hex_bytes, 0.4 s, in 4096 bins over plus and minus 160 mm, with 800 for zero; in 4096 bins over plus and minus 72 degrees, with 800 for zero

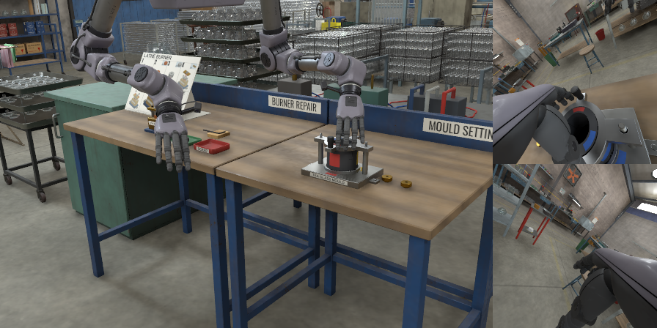R -176 411 1162, 5 95 -29, 21 -30 -93, 96, tips 15 -12 123, 26 105 124, 5 106 125, -16 106 122, -40 102 103. L 271 445 1428, -4 100 0, 18 1 98, 96, tips 15 22 118, 27 -116 119, 5 -117 119, -17 -116 115, -41 -108 99. Base. Camera 552, -1 33 94, 100 4 0

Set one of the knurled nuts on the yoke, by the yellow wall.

8008008008008008000008008008008008008008008008008008008008008008008077FB626800800800000800800800800800800800800800800800800800800800800800800
